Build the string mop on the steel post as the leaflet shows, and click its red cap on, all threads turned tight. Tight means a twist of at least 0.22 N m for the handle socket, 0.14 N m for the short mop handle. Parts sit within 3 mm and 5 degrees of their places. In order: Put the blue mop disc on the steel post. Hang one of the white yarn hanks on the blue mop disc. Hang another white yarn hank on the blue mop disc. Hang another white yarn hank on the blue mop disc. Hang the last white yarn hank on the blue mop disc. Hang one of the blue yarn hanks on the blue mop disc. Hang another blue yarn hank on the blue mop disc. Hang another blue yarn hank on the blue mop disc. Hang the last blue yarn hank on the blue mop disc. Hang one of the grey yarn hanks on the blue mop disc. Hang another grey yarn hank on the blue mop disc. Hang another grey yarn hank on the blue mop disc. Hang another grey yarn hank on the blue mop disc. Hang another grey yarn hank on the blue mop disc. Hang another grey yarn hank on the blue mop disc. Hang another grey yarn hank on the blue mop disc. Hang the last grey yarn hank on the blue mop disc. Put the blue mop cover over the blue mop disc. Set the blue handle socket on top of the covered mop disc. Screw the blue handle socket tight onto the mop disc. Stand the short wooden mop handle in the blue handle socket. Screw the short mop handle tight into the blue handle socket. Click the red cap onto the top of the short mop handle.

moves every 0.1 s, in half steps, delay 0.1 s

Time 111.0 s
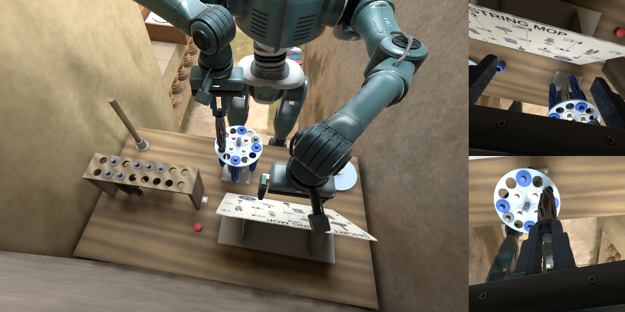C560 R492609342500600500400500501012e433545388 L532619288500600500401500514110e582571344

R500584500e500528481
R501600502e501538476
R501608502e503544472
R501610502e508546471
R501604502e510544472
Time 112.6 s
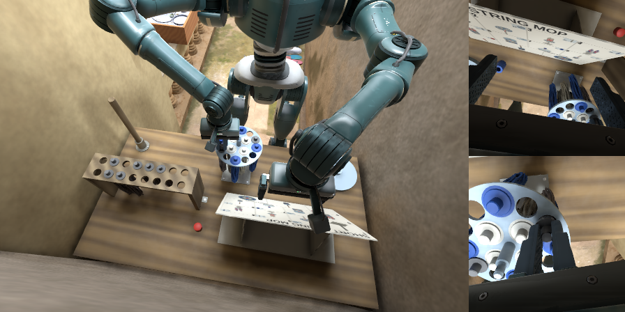C560 R491655343500600500400500501012e435563377 L532619288500600500401500514110e582571344

hold
hold
hold
R500500500500500500510
R500500500500500500508
hold
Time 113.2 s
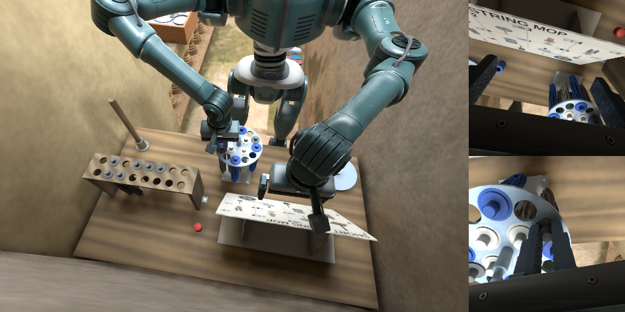C560 R491656343500600500400500501017e436564377 L532619288500600500401500514110e582571344

hold
R500490500
R500472500
R491458497500504500509
R473456491500508500500
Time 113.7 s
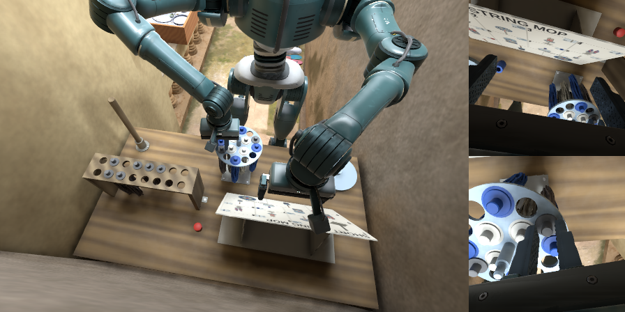C560 R491653343500600500400500501020e435563377 L532619288500600500401500514110e582571344

R449470483500514500500
R423490473500522500500
R407504467500528500500e456524535
R402508466501530502500e458528534
R402508466501528502500e466522532
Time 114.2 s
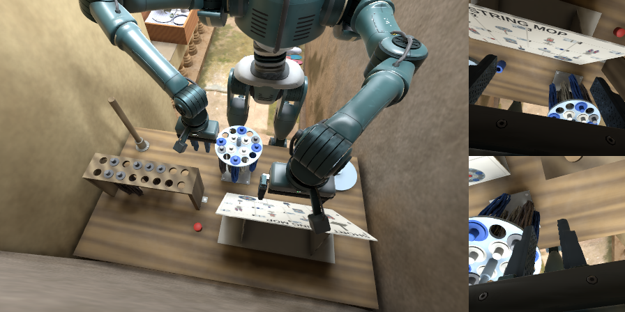C560 R476648338501600500401501517026e426563385 L532619288500600500401500514110e582571344

R402508466500528500500e476514525
R402508466500530500500
R403506467500530500500
R417514470500524500500
R438528478498518501500e494528499
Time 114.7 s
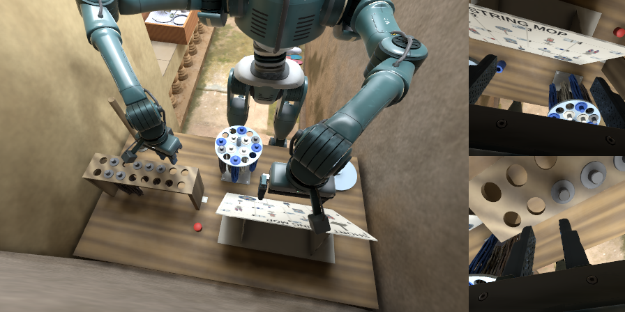C560 R448650328501600500410501544029e420568392 L532619288500600500401500514110e582571344

R464540488499510503500e496532498
R484540494e500528496
R496530498
R502516499
hold
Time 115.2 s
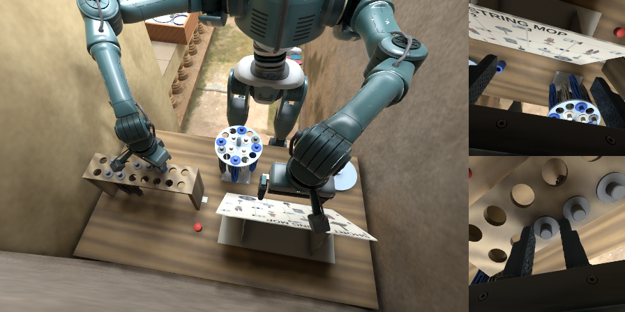C560 R441658326500600500413500550029e419574391 L532619288500600500401500514110e582571344

hold
hold
R500502500
R498504501500502500471
hold
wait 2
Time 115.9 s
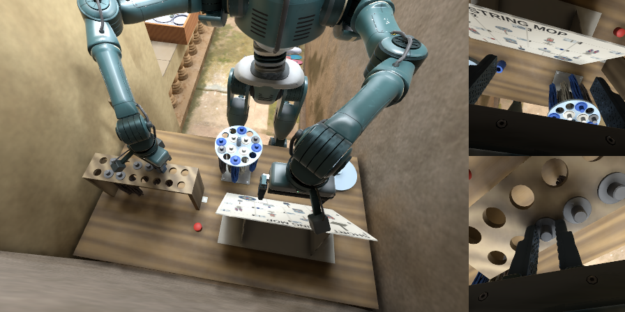C560 R441659326500600500413500550021e419575391 L532619288500600500401500514110e581571344

hold
hold
R500498500
R500480500
R500454500
R502424499
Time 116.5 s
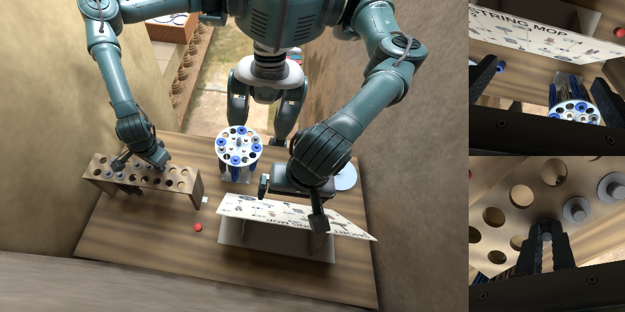C560 R441658326500600500413500550012e419574392 L532619288500600500401500514110e582571344

R502402499
R499390498
R500388500e499456517
R500386500502498499500e503456512
R502384499e506456510
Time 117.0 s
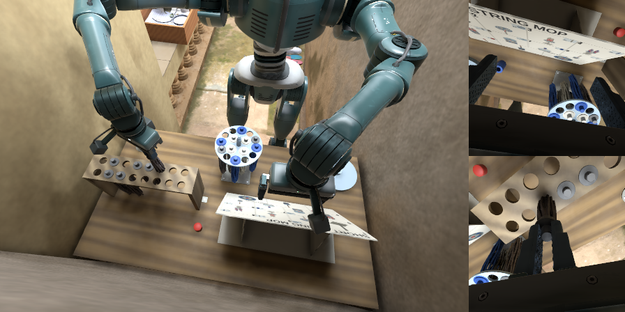C560 R441633326500600500414500550012e418565396 L532619288500600500401500514110e581571344

R503386501e510458508
R510390505500498500500e512458507
R536404515500492500500
R561422528500488500500
R584452539501484502500
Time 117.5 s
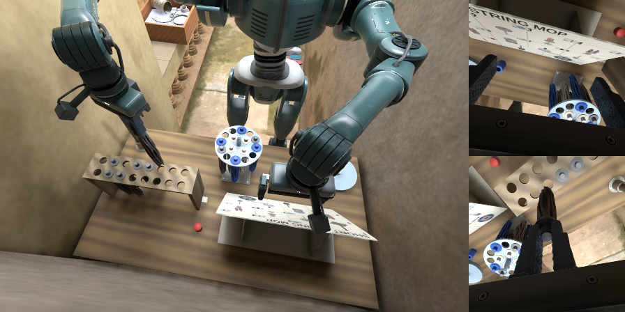C560 R445605327501600500412501548012e420554398 L532619288500600500401500514110e581571344

R597476544500480500500
R604490547500478500500
R602494548502480499500e520476490
R604494547502480499500e526472485
R604494547502480499500e530474481
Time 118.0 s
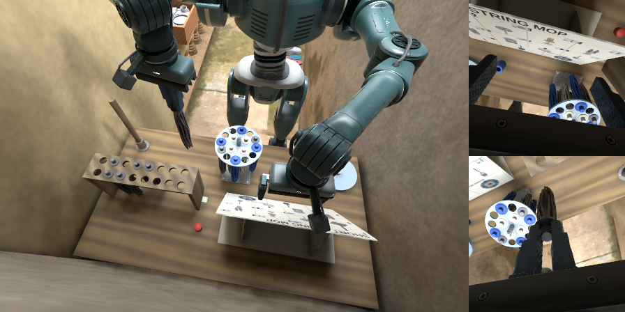C560 R469597339500600500405500532012e423548398 L532619288500600500401500514110e581571344

R604494547499480498500e534476476
R602492548499480498500e540474474
R602492548502480499500e548472471
R602494548502480499500e555474467
R599502543502480499500e555476467
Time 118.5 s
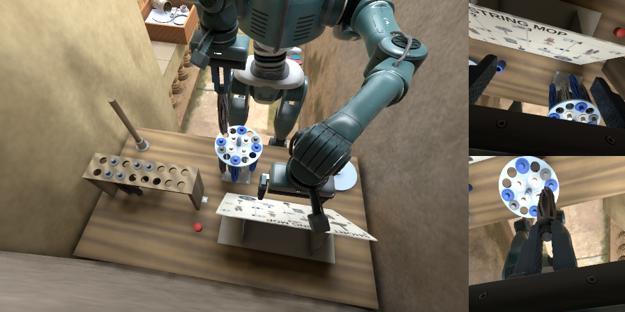C560 R496596351500600500401500514012e433541391 L532619288500600500401500514110e581571344

R587514539500482500500
R561536528499488498500
R531556516499494498500
R510560505
R504548502
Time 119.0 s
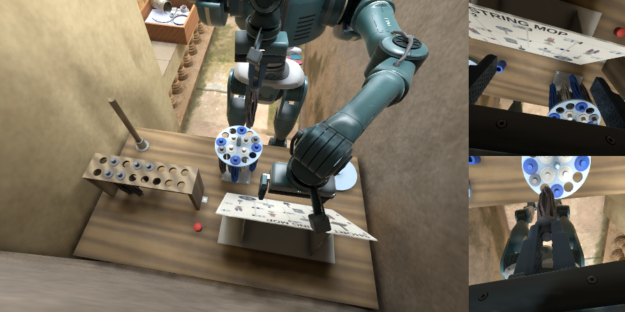C560 R515600359500600500400500502012e445539383 L532619288500600500401500514110e582571344

R501526502e502506496
R500510500e501498502
hold
hold
R502520499
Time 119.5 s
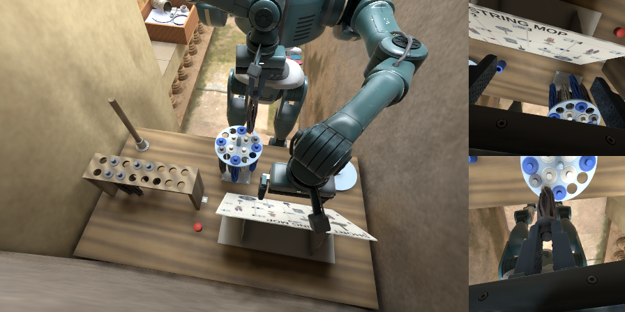C560 R516609360500600500400500501012e445541382 L532619288500600500401500514110e582571344

R503542498
R502568499
R500584500
R501600502e512538471
R501610502e517542468
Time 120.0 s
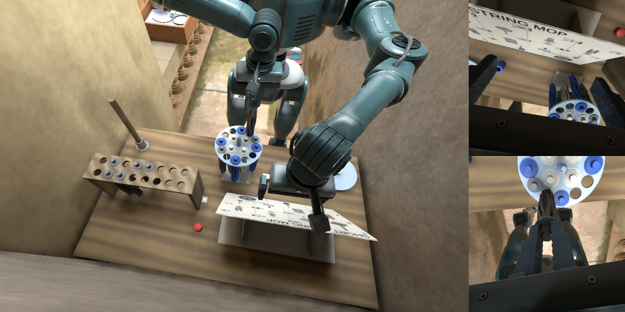C560 R516621359500600500400500501012e446546377 L532619288500600500401500514110e582571344

R501610502e520544468
R500604500
R500580500
R498554501
R500528500
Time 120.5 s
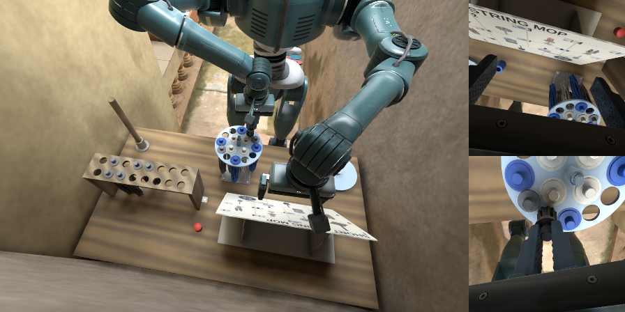C560 R517648360500600500400500501012e451558369 L532619288500600500401500514110e582571344

hold
hold
hold
R499508503
R499518503
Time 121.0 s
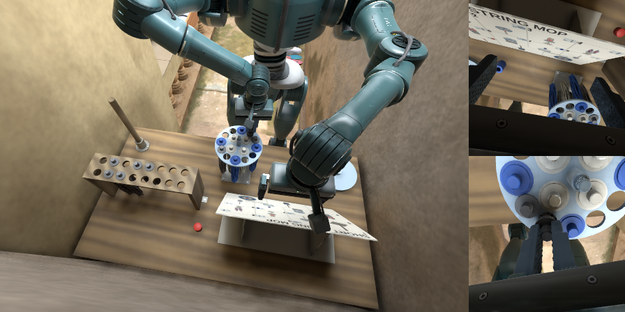C560 R517652359500600500400500501012e452560368 L532619288500600500401500514110e582571344

R499524503
R500522500
hold
R500504500
hold
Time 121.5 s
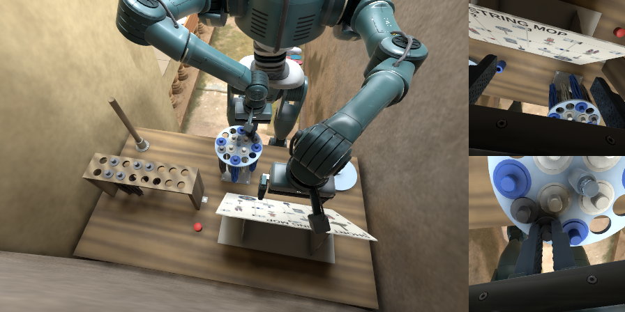C560 R517656360500600500400500501012e453563367 L532619288500600500401500514110e582571344

hold
R500500500500500500510
R500500500500500500508
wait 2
R500490500
R500470500
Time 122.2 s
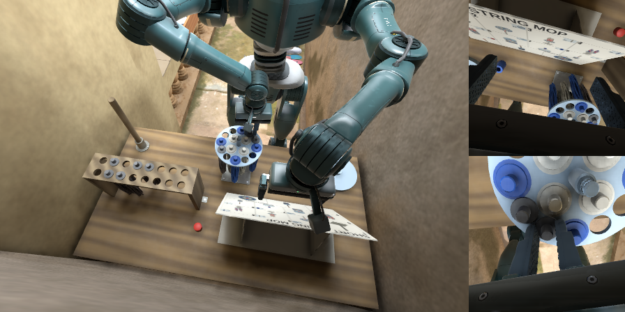C560 R517656360500600500400500501020e453563367 L532619288500600500401500514110e582571344

R499448498
R497428499e485456521
R484428494e475458528
R461446484e457472533
R436472474e443490537
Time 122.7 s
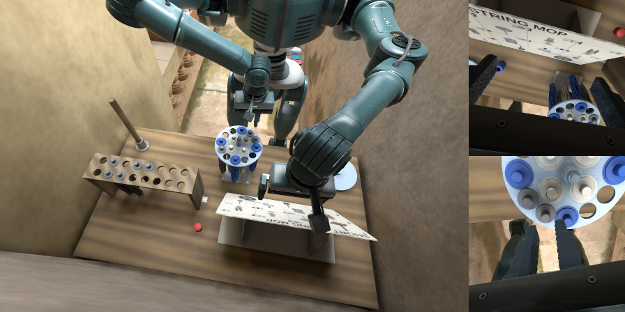C560 R515643359500600499400500501020e449555372 L532619288500600500401500514110e582571344

R415492467
R402504463502504499500
R400510462500510500500
R399512460500516500509
R399514460501520502500e452516543
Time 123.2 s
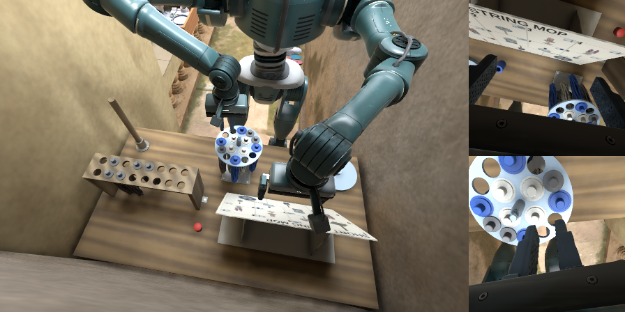C560 R496640352501600500400501503020e431557383 L532619288500600500401500514110e582571344

R401518461501524502500e460514538
R403518460498526501500e462530534
R401518461498528501500e461540535
R400520462500528500500
R401518461500528500500
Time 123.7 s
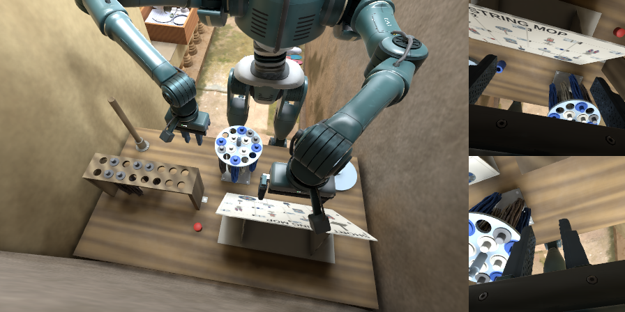C560 R467644341501600500403501526029e420564394 L532619288500600500401500514110e582571344

R401518461501528502500
R400518459499528503500
R403518460498526501500
R416524466498524501500
R436536474500518500500e503516491
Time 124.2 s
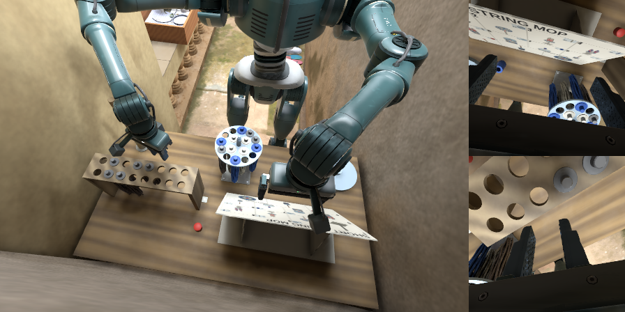C560 R441649331501600500413500549029e416570397 L532619288500600500401500514110e582571344

R460542483500512500500e507512486
R483542492e506518487
R496532498e503514493
hold
R500502500
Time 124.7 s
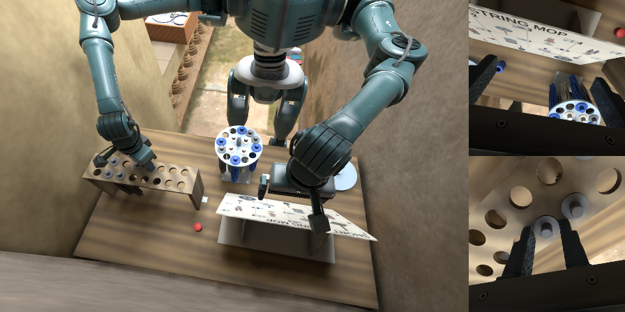C560 R431658328501600501418500557029e417574395 L532619288500600500401500514110e582571344

hold
hold
R500504500
R500506500500500500471
R500506500
hold
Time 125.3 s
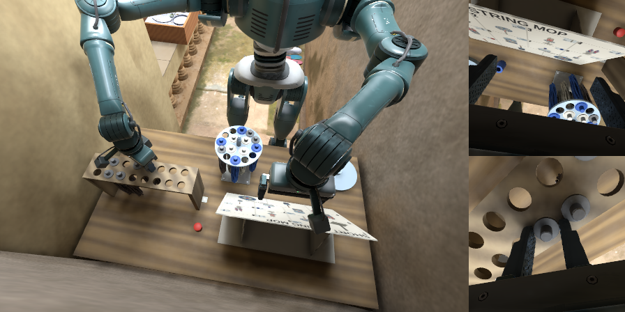C560 R431660328501600500418500557028e417574395 L532619288500600500401500514110e581571344

hold
hold
hold
R500500500
R500482500
R500460500
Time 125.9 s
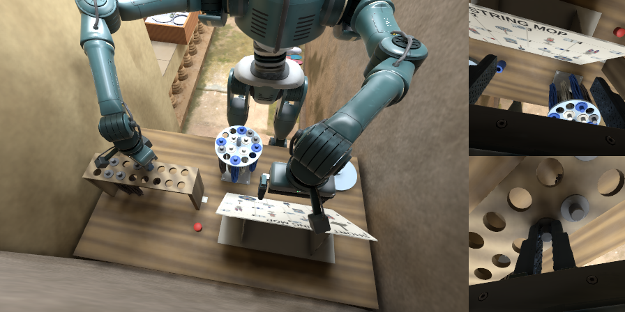C560 R431660328501600500418500557012e417574395 L532619288500600500401500514110e581571344

R500428500
R500406500
R499394498
R499390498e501456513
R500390500
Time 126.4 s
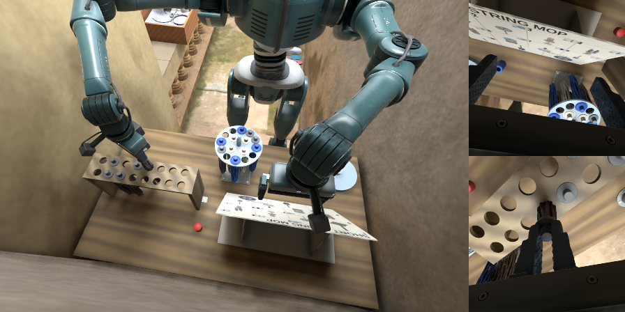C560 R431641328501600500418501557012e415568399 L532619288500600500401500514110e581571344

R502390499
R503392501501498502500
R509394499501496502500
R533414503500492500500
R562438508500484500500e517466496
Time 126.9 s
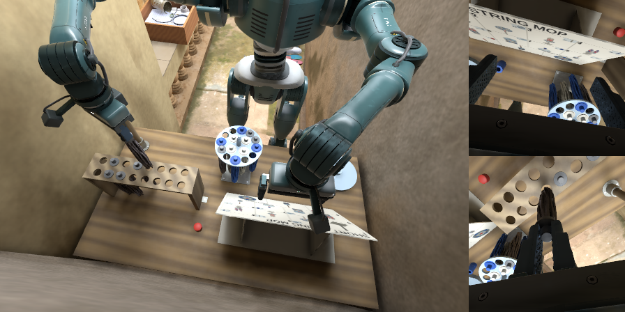C560 R432612328500600500417500556012e417558401 L532619288500600500401500514110e581571344

R587466513500476500500
R602486515500472500500
R608498516502472499500
R610500515502472499500e528482473
R610498515500472500500e533478470
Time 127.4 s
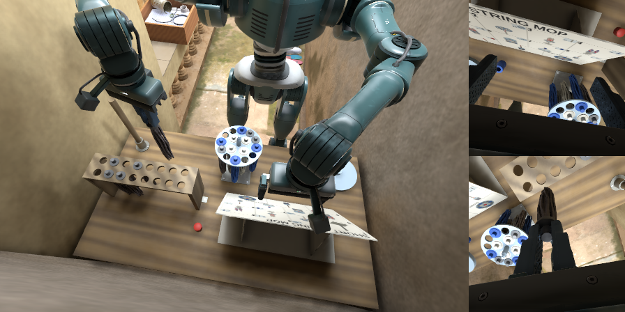C560 R454603331500600500408500538012e421552398 L532619288500600500401500514110e581571344

R610496515499470498500e536480467
R610498515499470498500e542484461
R607500515501472497500e545484462
R599506513502474499500
R587514513500478500500
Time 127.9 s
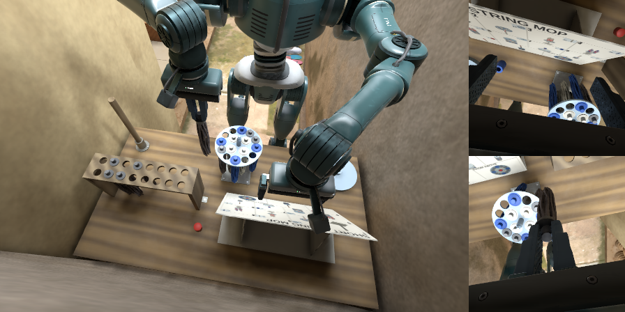C560 R480603334500600500401500515012e432546389 L532619288500600500401500514110e581571344

R558524508499486498500
R529530505499494498500
R508522502
R502510499
hold
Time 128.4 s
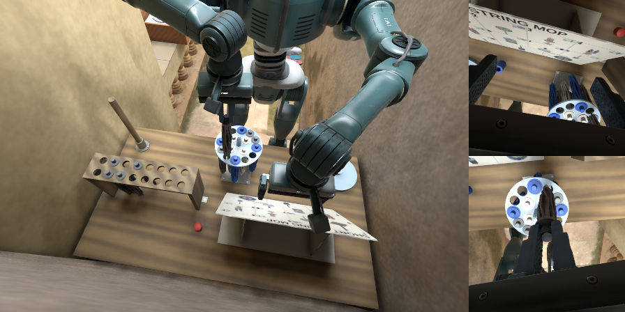C560 R496608336500600500400500502012e438547383 L532619288500600500401500514110e582571344

R500500500
R498502501
R497520502
R496542500
R496566500e498522489
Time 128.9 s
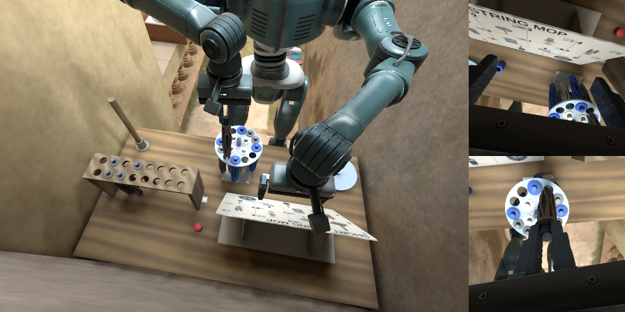C560 R496610336500600500400500502012e437548382 L532619288500600500401500514110e582571344

R498584501e500528486
R501600502e501538480
R501610502e504546476
R501610502e505550475
R501604502e509546477
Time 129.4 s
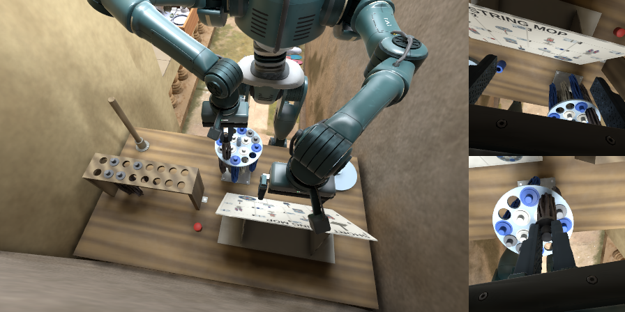C560 R496630336500600500400500502012e437557378 L532619288500600500401500514110e582571344

R501582502
R500556500
R500526500
hold
R500500500
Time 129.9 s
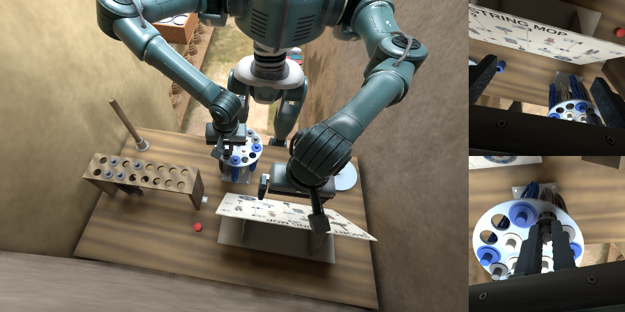C560 R496651336500600500400500502012e439565374 L532619288500600500401500514110e581571344

hold
R500502500
R498510501
R498518501
R500524500
R500522500
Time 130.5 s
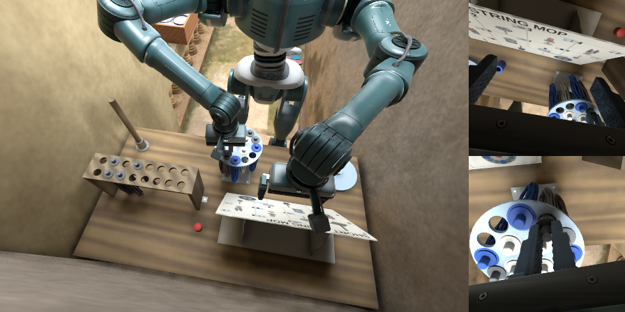C560 R496653336500600500400500502012e439566374 L532619288500600500401500514110e581571344

R500514500
hold
hold
hold
R500500500500500500510
R500500500500500500508
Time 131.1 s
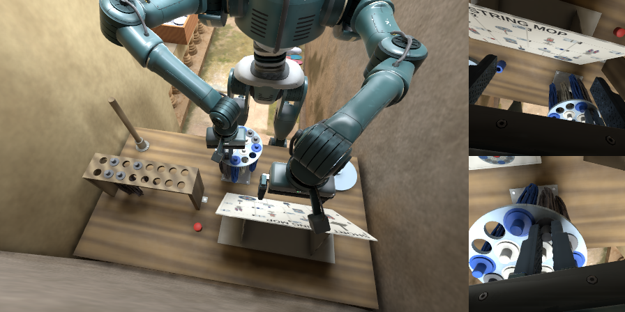C560 R496657336500600500400500502012e439568373 L532619288500600500401500514110e581571344

hold
hold
R500490500
R500472500
R489460498500502500509
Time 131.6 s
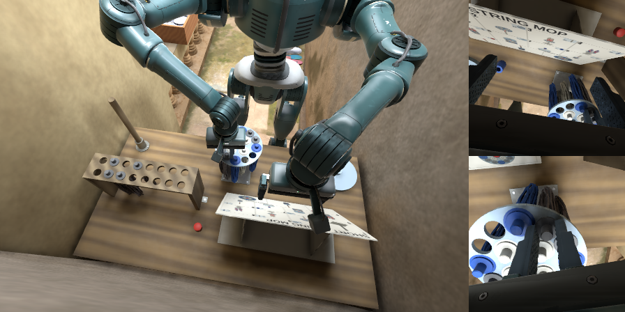C560 R496656336500600500400500502020e439568373 L532619288500600500401500514110e581571344

R469458496500506500500
R444470493500512500500
R420488490500520500500e455492538
R404502491501524502500
R397506488501524502500
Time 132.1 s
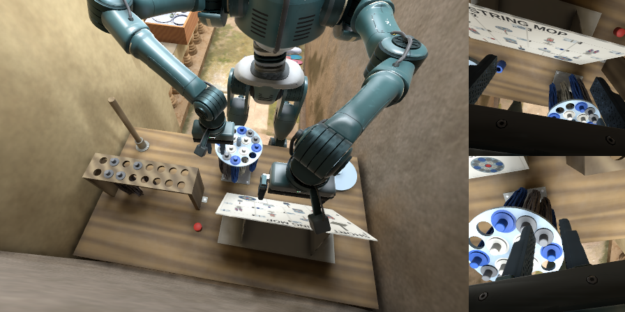C560 R488648336501600500400501508029e432564380 L532619288500600500401500514110e581571344

R395506489500524500500
R395506489500524500500
R395506489500524500500e465506542
R397506488500524500500e469516537
R397504488500526500500e469528537
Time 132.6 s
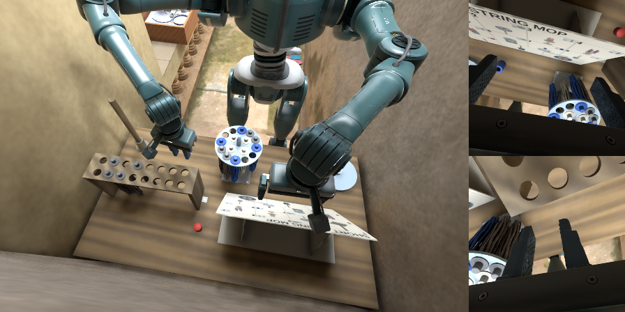C560 R458649333501600500405501532029e420567392 L532619288500600500401500514110e582571344

R395506489501526502500
R397506488501524502500
R400504488500524500500
R414512491498520501500
R436528493498516501500
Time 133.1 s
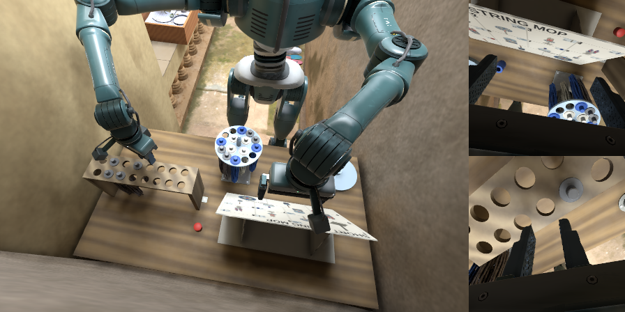C560 R431651330501600501415501552029e414572399 L532619288500600500401500514110e582571344

R463538495
R485540498501504502500
R497530499
hold
R500504500
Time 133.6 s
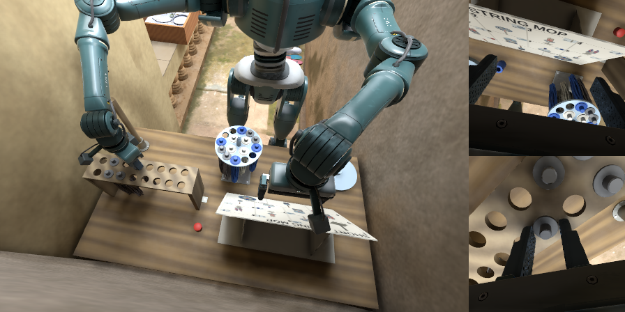C560 R422659329500600501419500558029e414577398 L532619288500600500401500514110e582571344

R500500500
hold
R502500499
hold
R502502499500500500471
hold
